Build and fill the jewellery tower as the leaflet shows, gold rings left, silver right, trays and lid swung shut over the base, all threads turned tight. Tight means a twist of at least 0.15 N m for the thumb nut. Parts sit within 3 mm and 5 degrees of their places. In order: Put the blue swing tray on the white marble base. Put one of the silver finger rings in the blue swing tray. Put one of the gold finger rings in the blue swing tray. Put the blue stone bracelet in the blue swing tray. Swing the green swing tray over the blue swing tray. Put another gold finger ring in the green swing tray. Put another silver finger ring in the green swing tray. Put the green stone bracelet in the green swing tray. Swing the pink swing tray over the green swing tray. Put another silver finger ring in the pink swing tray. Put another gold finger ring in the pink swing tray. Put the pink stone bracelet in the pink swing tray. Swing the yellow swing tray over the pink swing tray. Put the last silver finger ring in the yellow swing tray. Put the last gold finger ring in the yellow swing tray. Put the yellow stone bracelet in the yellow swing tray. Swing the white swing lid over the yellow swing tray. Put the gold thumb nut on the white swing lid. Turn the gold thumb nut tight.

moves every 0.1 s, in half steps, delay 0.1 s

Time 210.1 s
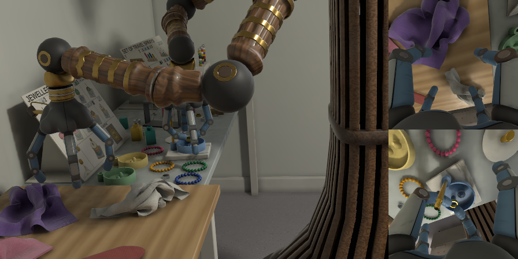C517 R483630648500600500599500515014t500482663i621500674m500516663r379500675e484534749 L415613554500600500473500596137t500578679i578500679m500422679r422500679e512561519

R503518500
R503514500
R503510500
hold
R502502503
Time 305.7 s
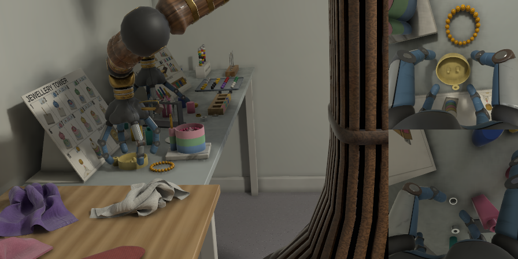C517 R443638783500600500522500402050t500465664i646500657m500535664r354500657e532515806 L438636639500600500545500411113t500566679i566500679m500433679r434500679e470534544

L502514496t500488500i488500500m500512500r512500500
Lt500488500i488500500m500513500r512500500e496498505
Lt500496499i494500499m500507499r506500499
Lt500487496i481500495m500519495r519500495
Lt500477492i468500488m500532488r532500488
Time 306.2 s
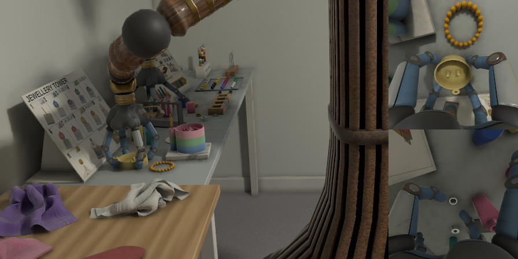C517 R443638783500600500522500402050t500465664i646500657m500535664r354500657e532516806 L438638638500600500545500411088t500554679i554500679m500446679r447500679e470534545

Lt500472489i460500483m500540483r539500484
L500494497i461500484
L502486499t500473490i462500484m500538484
L504470499t500474491r537500485
L507452500i463501485
L520422503
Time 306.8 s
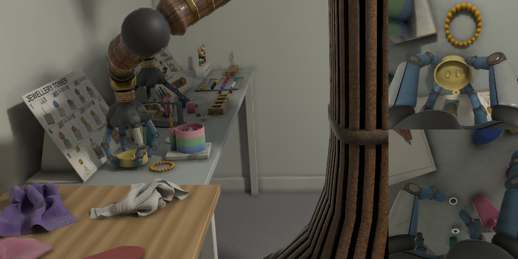C517 R443638783500600500522500402050t500465664i646500657m500535664r354500657e532516806 L438635639500600500545500411084t500551678i552500678m500448678r448500678e470533544

L533398507500498500500e487454490
L543386510e484444492
L555386513500496497500t500475491i464501486m500537485r536500486e486452498
L575402519500496497500e488464501
L593424522499496498500e487476513
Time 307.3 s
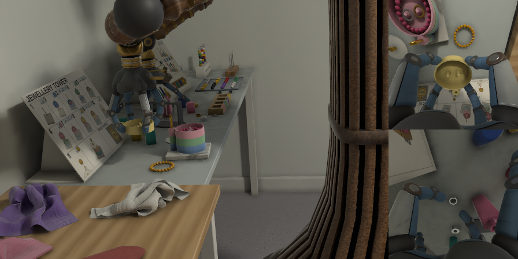C517 R443638783500600500522500402050t500465664i646500657m500535664r354500657e532515806 L447609641499600500547501412084t500551678i552500678m500448678r448500678e468521540

L610456529499496498500e488500527
L617484531499494498500e489520536
L607502529500494497500e492528536
L587508522500496497500e494526532
L558512514
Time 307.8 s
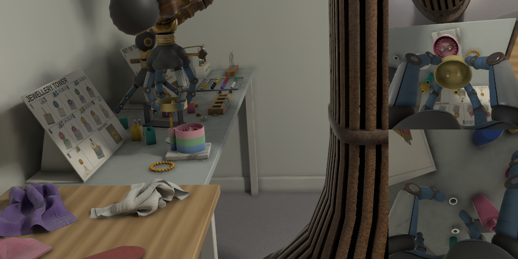C517 R444638783500600500522500402050t500465664i646500657m500535664r354500657e532515806 L475599649499600500551500414084t500551678i552500678m500448678r448500678e465521546

L535512506
L517506502500498500500
L506502498
hold
hold
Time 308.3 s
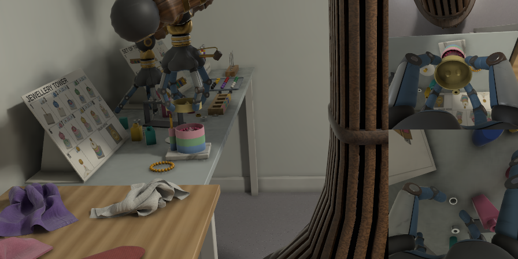C517 R443638782500600500522500402050t500465664i646500657m500535664r354500657e532515806 L484601651500600500553500415084t500551678i552500678m500448678r448500678e465525549

hold
R503508498t500505499m500495499 L503506498500502500500
R503518498t500511499m500489499 L505516496
R502520496t500511499m500489499 L505522496
R500518497m500489499 L502524496
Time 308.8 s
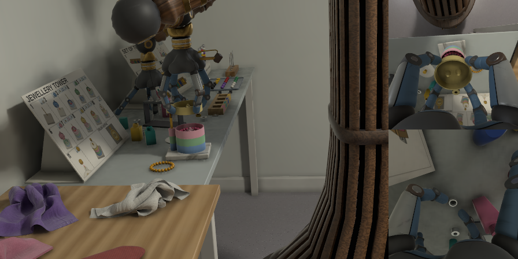C517 R444640783500600500522500402035t500473663i646500657m500528664r354500657e532517806 L484604651500600500552500414084t500551678i552500678m500448678r448500678e465526549

R502512499t500503499m500494499 L500532497
R502506499t500506500m500494500 L502540499
Rt500505500m500495500 L503536498
Rt500505500 L503528498
Rt500500499i499500501m500498498r501500501 L502518499
